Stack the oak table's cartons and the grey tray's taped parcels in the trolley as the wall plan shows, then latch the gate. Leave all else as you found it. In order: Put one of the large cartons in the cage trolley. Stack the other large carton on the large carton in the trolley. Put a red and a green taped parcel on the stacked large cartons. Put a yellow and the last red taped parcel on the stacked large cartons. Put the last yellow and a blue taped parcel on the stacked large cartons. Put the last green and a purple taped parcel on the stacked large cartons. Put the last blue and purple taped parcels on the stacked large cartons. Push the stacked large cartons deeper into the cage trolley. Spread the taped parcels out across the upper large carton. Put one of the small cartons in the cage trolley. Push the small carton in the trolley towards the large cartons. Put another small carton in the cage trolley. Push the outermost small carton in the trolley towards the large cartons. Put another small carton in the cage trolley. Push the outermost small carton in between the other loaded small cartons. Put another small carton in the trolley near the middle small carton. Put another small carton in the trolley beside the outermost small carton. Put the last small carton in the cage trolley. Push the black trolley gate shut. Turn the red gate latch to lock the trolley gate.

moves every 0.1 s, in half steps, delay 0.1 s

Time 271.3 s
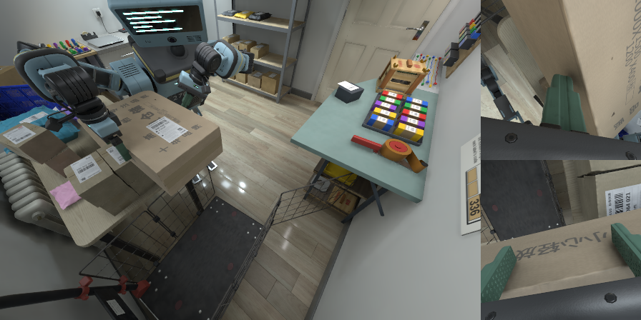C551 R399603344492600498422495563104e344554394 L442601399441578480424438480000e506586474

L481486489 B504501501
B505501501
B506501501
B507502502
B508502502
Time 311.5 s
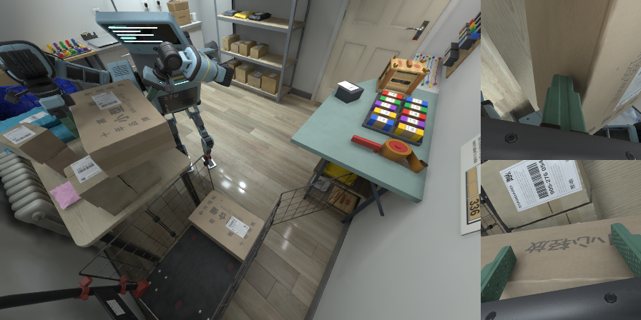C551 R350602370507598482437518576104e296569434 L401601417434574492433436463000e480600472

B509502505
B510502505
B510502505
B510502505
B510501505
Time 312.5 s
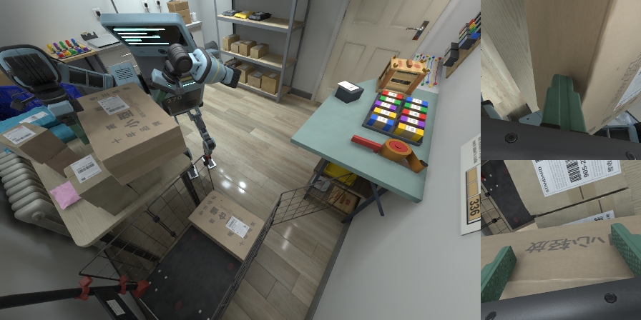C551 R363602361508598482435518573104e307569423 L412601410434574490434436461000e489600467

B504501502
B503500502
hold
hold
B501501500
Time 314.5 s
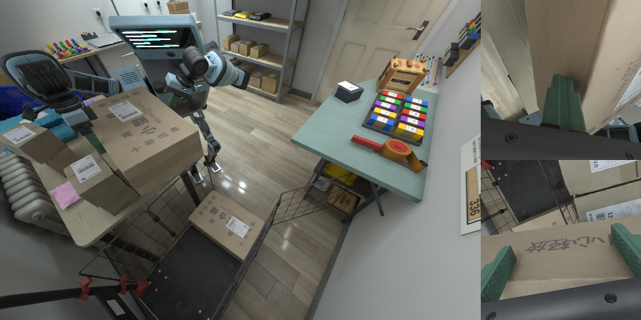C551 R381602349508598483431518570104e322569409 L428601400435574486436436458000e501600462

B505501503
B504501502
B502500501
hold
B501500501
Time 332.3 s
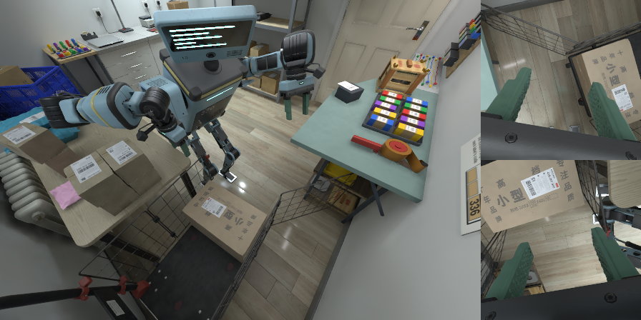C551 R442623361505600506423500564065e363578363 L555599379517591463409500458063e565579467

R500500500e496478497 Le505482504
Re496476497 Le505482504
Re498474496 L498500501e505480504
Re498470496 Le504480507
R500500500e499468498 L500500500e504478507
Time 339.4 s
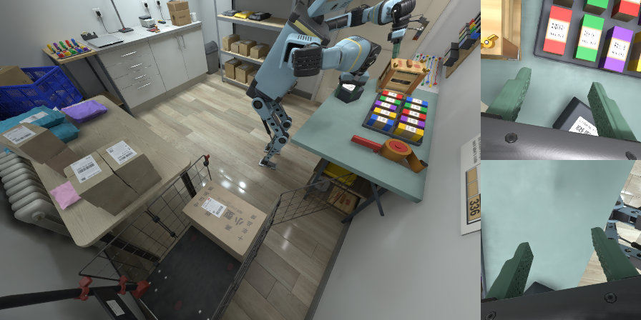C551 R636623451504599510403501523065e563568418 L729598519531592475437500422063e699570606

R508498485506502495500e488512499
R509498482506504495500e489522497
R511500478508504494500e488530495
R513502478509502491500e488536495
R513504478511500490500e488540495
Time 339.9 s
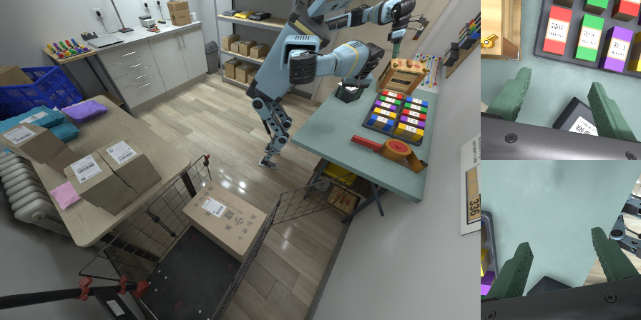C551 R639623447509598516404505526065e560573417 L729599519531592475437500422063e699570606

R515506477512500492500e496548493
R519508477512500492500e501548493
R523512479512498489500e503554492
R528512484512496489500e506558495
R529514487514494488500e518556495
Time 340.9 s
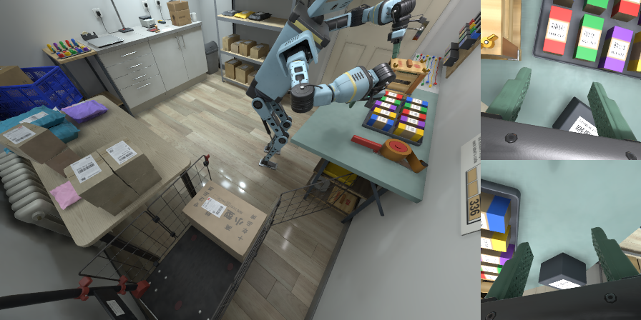C551 R655629440523588542403517517065e567601414 L729599519531592475437500422063e699570606

R561510523508480489500e566536502
R564510528504476491500e572528504
R566504532503474492500e580516506
R567500538501472493500e583506509
R566496541498472492500e582498512
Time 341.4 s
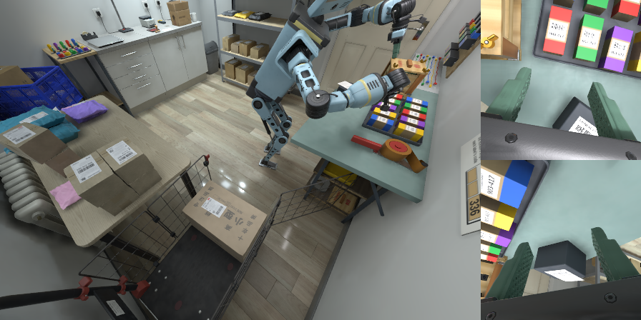C551 R673631447519584552403525496065e586610415 L729598519531591475437500422063e699570606

R565490543494472492500e584490515
R563486544489472492500e586480519
R561482545487472493500e583472522
R558478542486472494500e578462525
R554474540481472494500e573454528
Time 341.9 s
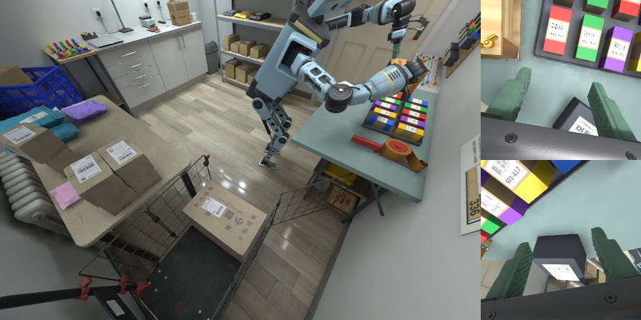C551 R690627459510587549410529467065e610606419 L729598519531592475437500422063e699570606

R550472535479474495500e566446529
R546470533479476495500e561444532
R541466526478478496500e553444533
R536464522477480494500e550440535
R532464519475482495500e543442536
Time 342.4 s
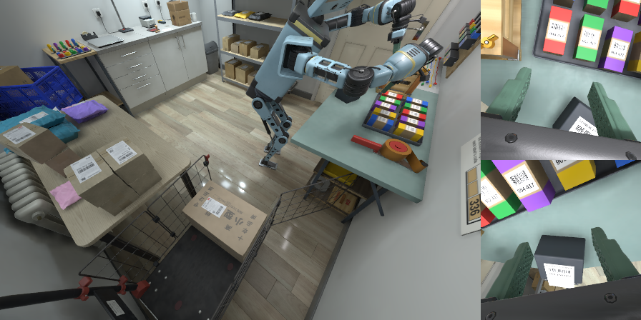C551 R703619468504595532422523442065e628592428 L729598519531592475437500422063e699570606

R530462514475484495500e536444535
R526464511478486496500e528446533
R524460508478488496500e522446534
R521462505478488496500e519452533
R517464503480490497500e513452529
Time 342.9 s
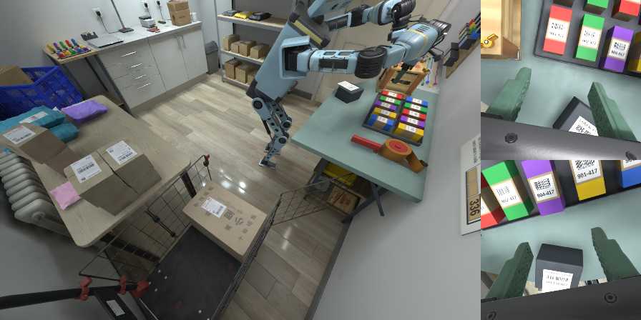C551 R710608471505599510432511428065e637576438 L729598519531591475437500422063e699570606

R513472500483494497500e511462526
R513468500485496497500e507466523
R509478500487496497500e507476519
R507480501490496498500e504478516
R504486500493498499500e502482513
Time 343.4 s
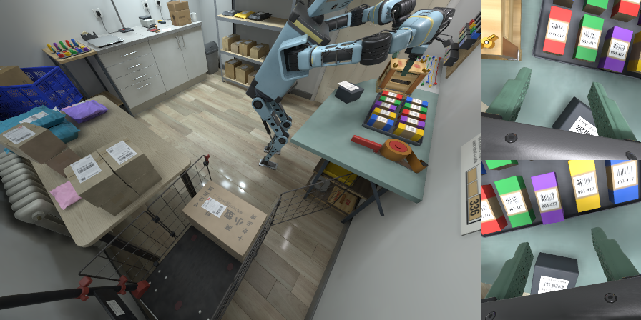C551 R713601472508600496436502423065e640566445 L729598519531591475437500422063e699570606

R502492499
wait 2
R500500500
hold
L500502500
L508514494
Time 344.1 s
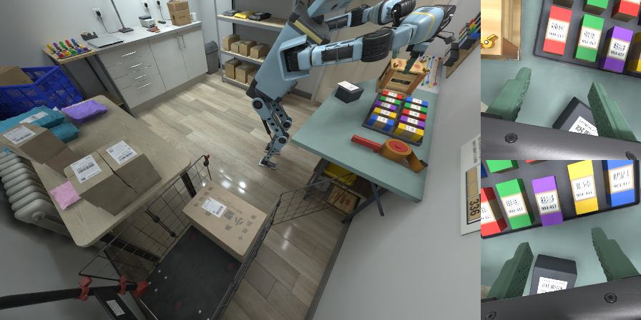C551 R714599471508599494437500423065e640564446 L729598519531592475437500422063e699570606

L519532488
L530556480
L540574473
L544582468
L547584469
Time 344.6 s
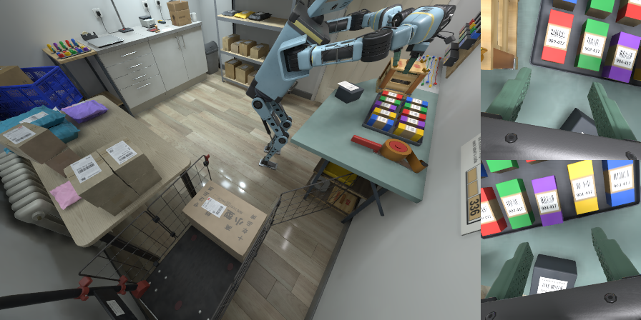C551 R714599472508599494437500423065e640564446 L735610515531592475437500422063e700576602

L546584467
L547584469
L547582469
L547582469
L536572473
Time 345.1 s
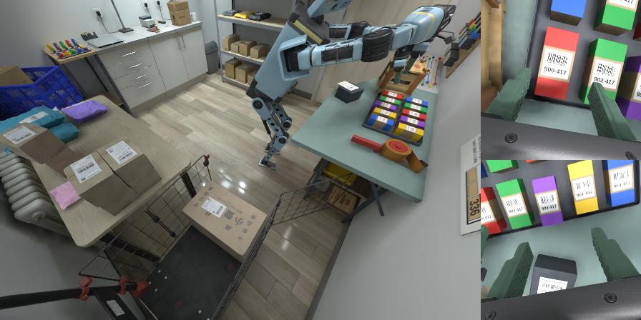C551 R714599471508599494437500423065e640564446 L748633507531592475437500422063e698588590

L524562481
L513548491
L505540497
L502534499
L499534498
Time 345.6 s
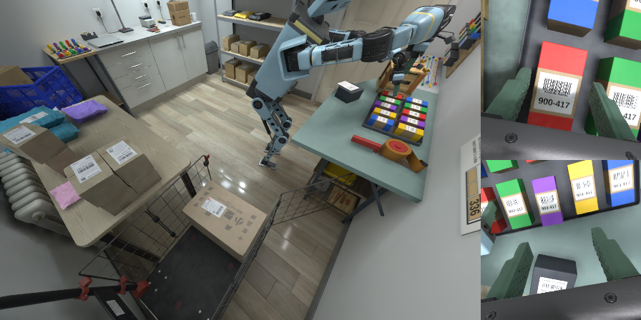C551 R714599471508599494437500423065e640564446 L754649503531592475437500422063e695597581

L500528500
L500520500
L500512500
hold
hold
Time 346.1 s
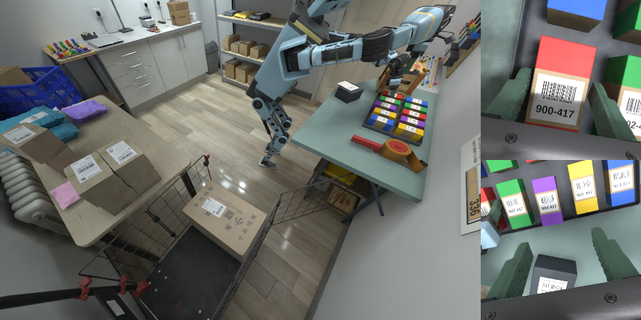C551 R714599471508599494437500423065e640564446 L754656502532592475437500422063e694600580

L498500501500500500484
hold
L500500500
hold
hold
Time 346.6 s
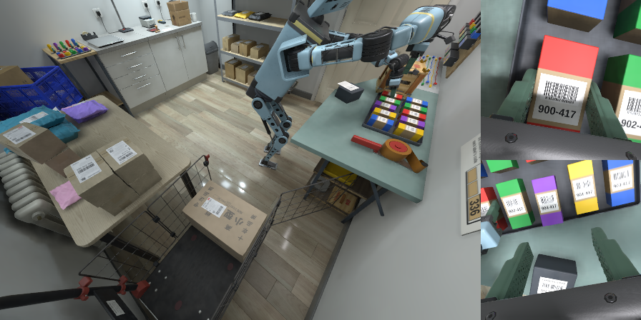C551 R714599471508599494437500423065e640564446 L754656503532592475437500422051e694600580

hold
L500490500
L502474499
L503446501
L500422500499500503500
L500404500
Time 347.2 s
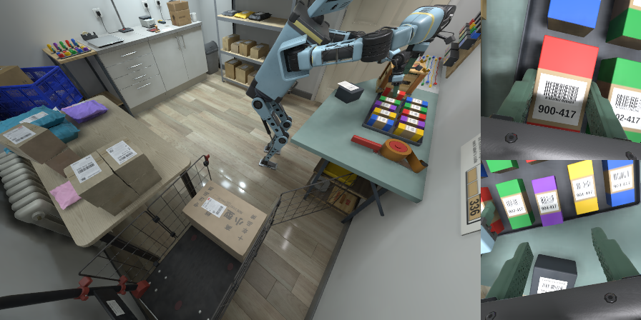C551 R714599471508599494437500423065e640564446 L754648502531592475438500422051e695597581

L500398500
L502396499
L502398499
L500396500
R501500502 L500400504
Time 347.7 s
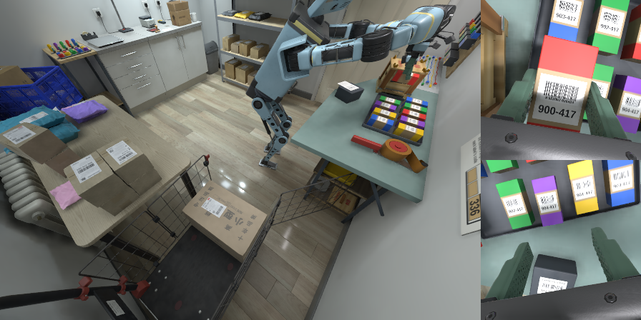C551 R714599471508599494437500423065e640564446 L754620502530592474437499422051e693583578

R511500512 L498414523502498499500
R523502527 L494434546
R533502542500498500500 L494462571500500500500
R541502549 L490484586
R545502553 L487492597
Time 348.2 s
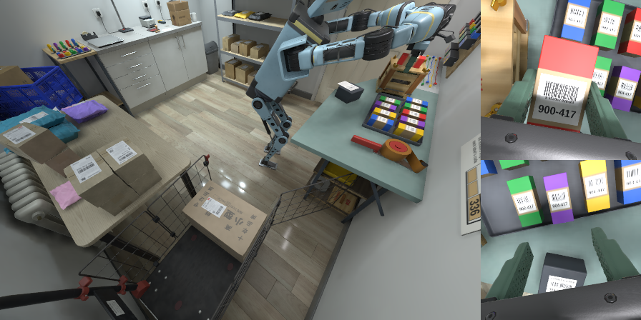C551 R719599478508600494437500422065e645564452 L753602514531592475438500422051e695572587

R548502559497500499500 L483492603
R546512555 L485492598
R542528543499498498500 L486494583
R533554521 L492496554
R522582500e515536503 L497498520
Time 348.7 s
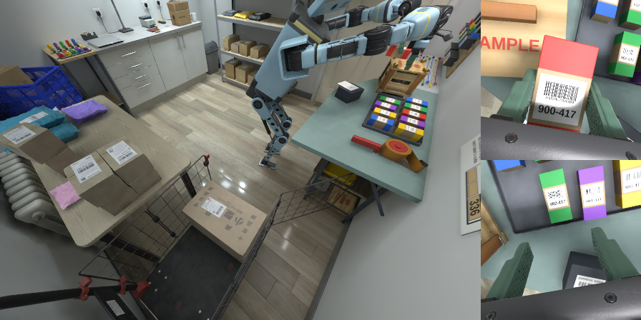C551 R732604492508599493438500422065e655567471 L749599539531592475438499422051e700573617

R517598485e509542486
R514602484e508548485
R514602488e509554491
R514600488e511552499 L501500502
R514592488
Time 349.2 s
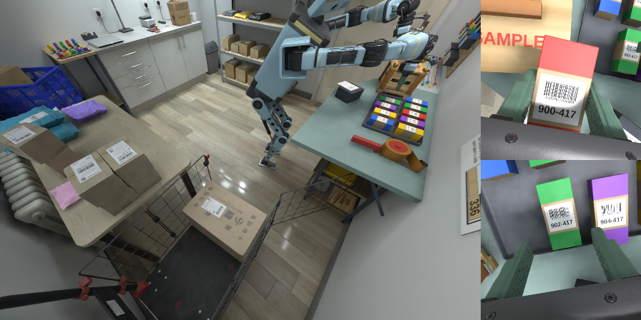C551 R736631489508599493438500422065e658579470 L749599540531592475438500422051e700574619

R511584490
R506566495
R504548498
R500538500
R500536500
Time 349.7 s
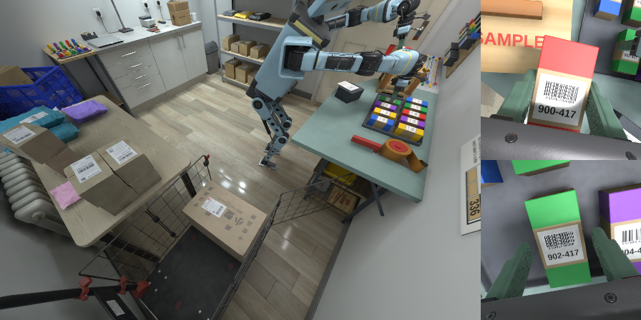C551 R739650487509599493438500422065e659591472 L749599540531592475438500422051e700573619

R500532500
R500524500
R498516501
hold
hold
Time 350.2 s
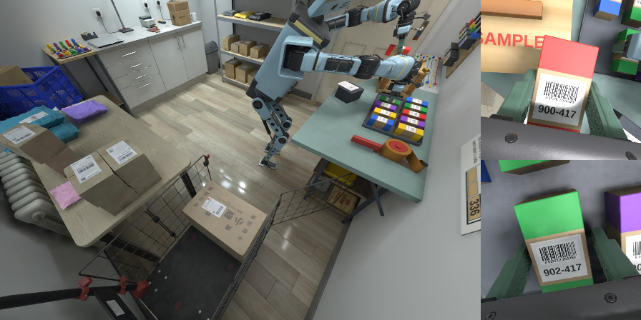C551 R739657487508599493438500422065e659595472 L749599540531592475438499422051e700573619

R500500500500500500483
hold
hold
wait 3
R500492500
R500478500
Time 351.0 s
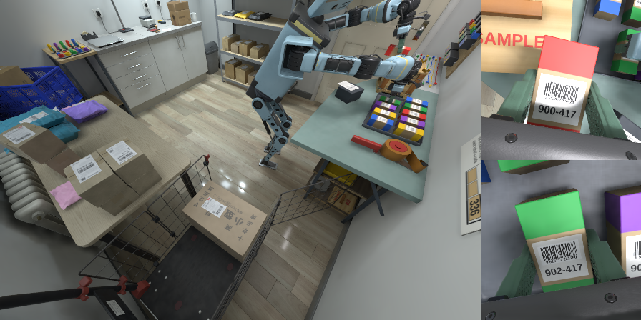C551 R739657487509599493438500422051e659595472 L749599540531592475438500422051e700573619

R501452497
R499428498e501458497
R500408500501500502500e502448508
R500398500e500446513
R501392502
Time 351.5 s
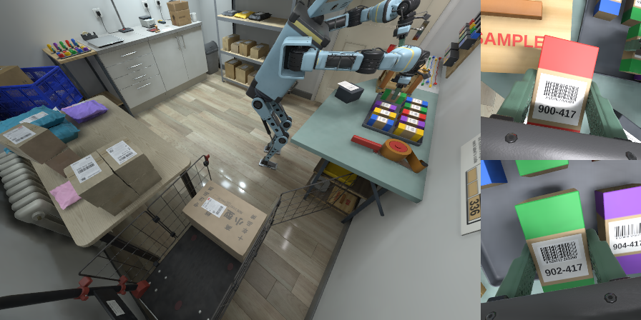C551 R739641487508599493438500422051e659587472 L749599540531592475438500422051e700573619

R501390502
R496396505 L499500498
R487404509500502500500 L496500493500502500500
R469426523500504500500 L492500484500504500500
R448448535500506500500e473458451 L489500474499506498500
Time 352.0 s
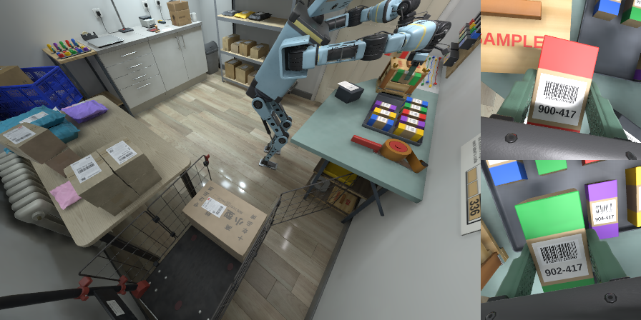C551 R737613488508599494438500422051e658573477 L749599539531592475437500422051e700573619

R433460545500508500500 L488500468499508498500
R422464554501510502500 L486500464500510500500
R431472549501508502500 L488500468500508500500
R451480536501506502500 L491500478500506500500
R472490521501504502500 L495500487
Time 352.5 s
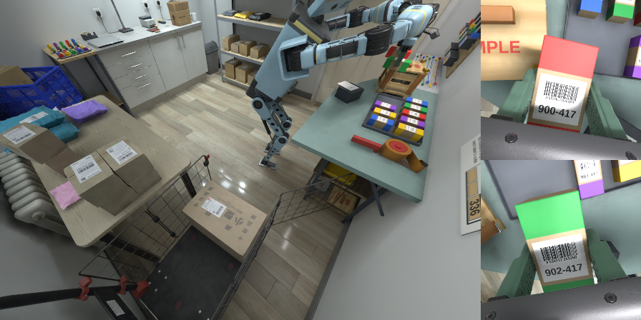C551 R720601500508599492432500426051e652564465 L745600531529592472432500427051e700573613

hold
hold
hold
hold
hold
B501498497
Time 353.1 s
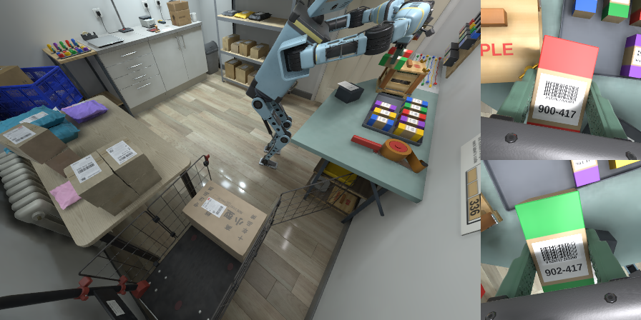C551 R716600502507599493431500428051e651563464 L745600529529592472431500428051e700573612

B501496493
B502493489
B503490485
B504487480
R499500498 B504485476
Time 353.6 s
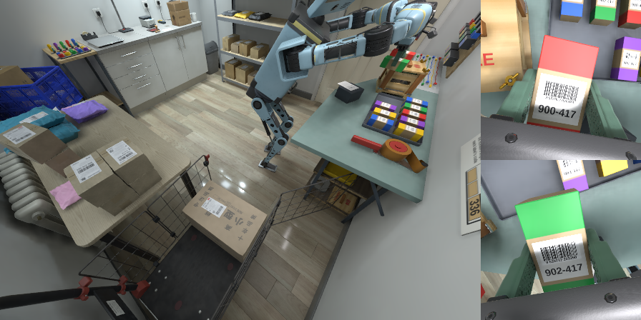C551 R714600494507599492428499430051e648563459 L743600519528592471428500431051e702573605

B505483472
B506480468
B506478464
B507476461
B507473458
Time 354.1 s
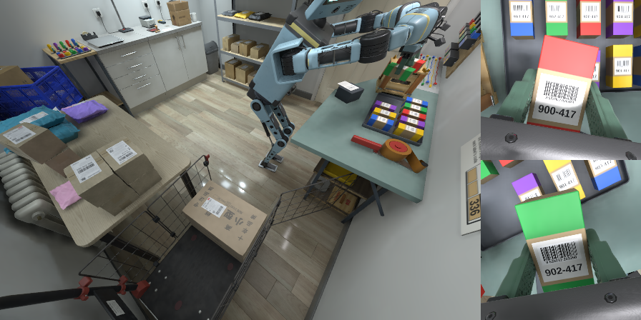C551 R704600467506599492420500440051e635563442 L737600489524592468420500440051e705573581

B508471455
B508470452
B508468449
B509466447
B509465445
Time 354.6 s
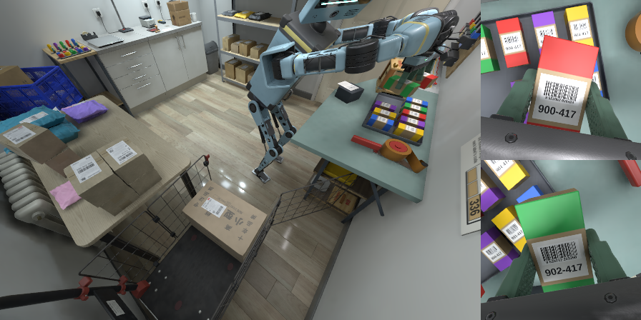C551 R683600430504599491411500455051e611563418 L719600446518592464411500455051e705573543

B509464442
B510463440
B510462440
B510461439
B510460437
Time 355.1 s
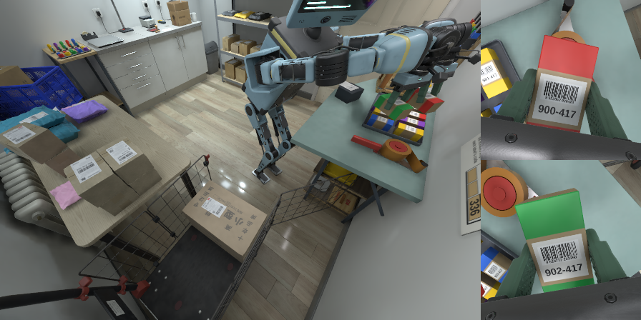C551 R649600390502599490403500476051e576563394 L687600397509592461403500476051e696573495

B510460437
B510460437
B510460437
B510461438
B510461438
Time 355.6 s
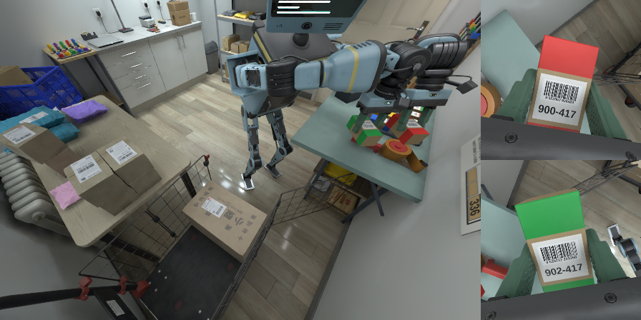C551 R602600356500599490400500500051e533563379 L641600354499592460400500501051e673573448

B510461438
B509462440
B509463442
B509465444
B509466445
